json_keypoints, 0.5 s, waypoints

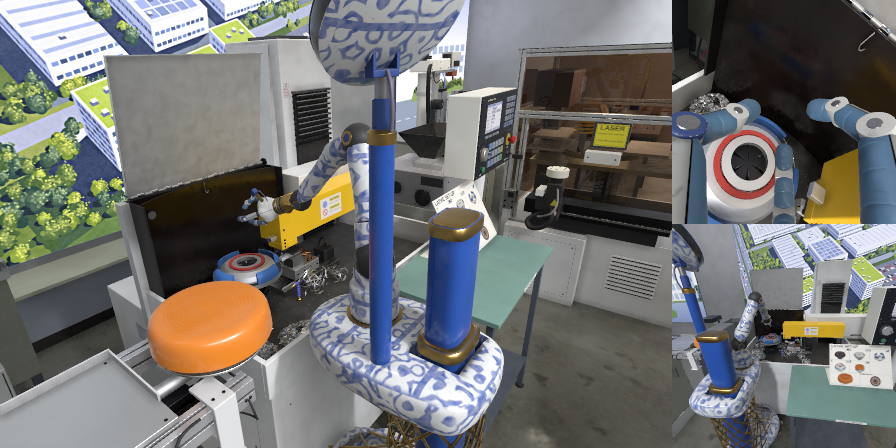R 656 -42 424, 91 24 -34, 26 -97 0, 48, tips 0 -32 146, 27 16 146, -28 16 147. Base. Camera -497 816 947, 60 -71 -38, -77 -63 -4
{"arm": {"points": [547.2, -70.9, 465.2, 647.7, -9.5, 424.1, 665.0, -75.1, 424.3], "thumb": [0.0, -32.0, 146.4], "index": [27.4, 15.7, 146.4], "middle": [-27.9, 16.1, 146.6]}, "base": [0.0, 0.0, 0.000]}

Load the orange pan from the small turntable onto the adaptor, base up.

{"arm": {"points": [547.7, -71.3, 464.8, 648.1, -9.9, 423.7, 665.5, -75.7, 423.9], "thumb": [0.0, -31.5, 146.6], "index": [27.4, 15.8, 146.5], "middle": [-27.8, 15.6, 146.7]}, "base": [-29.1, 5.9, 0.000]}
